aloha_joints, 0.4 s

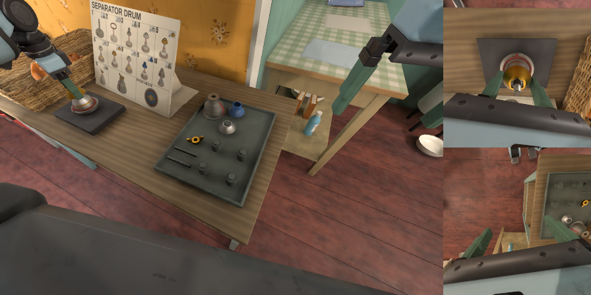R joints 151 40 -90 109 -62 100 -109, 431 -170 280, 0 0 -100, 0 100 0, 110. L joints 127 62 -95 56 92 -92 -33, 560 594 103, 1 1 -100, 45 89 1, 56. Torso joints 350. Base. Camera 205 16 440, 57 13 -81, 22 -98 0
[2.223, 1.078, -1.657, 0.975, 1.602, -1.602, -0.575, 0.51, 2.642, 0.706, -1.574, 1.905, -1.074, 1.752, -1.897, 1.00, 0.350, 0.000, 0.000, 0.000]

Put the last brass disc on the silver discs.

[2.204, 1.080, -1.655, 0.980, 1.603, -1.585, -0.580, 0.46, 2.642, 0.706, -1.574, 1.905, -1.074, 1.752, -1.897, 1.00, 0.350, 0.000, 0.000, 0.000]
